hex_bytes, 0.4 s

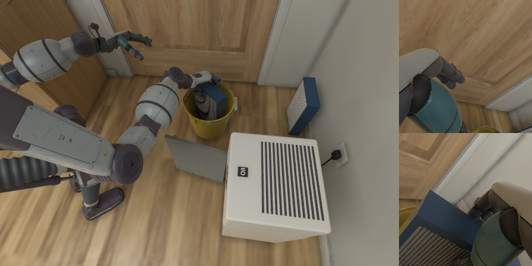R 8 833 726, 31 95 5, 80 -29 52, 58, tips 21 20 154, 29 96 154, 6 100 154. L -288 648 832, 88 44 -17, -10 -17 -98, 119, tips 21 14 152, 30 -130 154, 6 -130 154. Camera 1172, -4 87 50, 100 4 0

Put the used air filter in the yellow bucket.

80D7DB877800800800A2A800800800800800800800800800800800800800800800000800800800800800800800800800
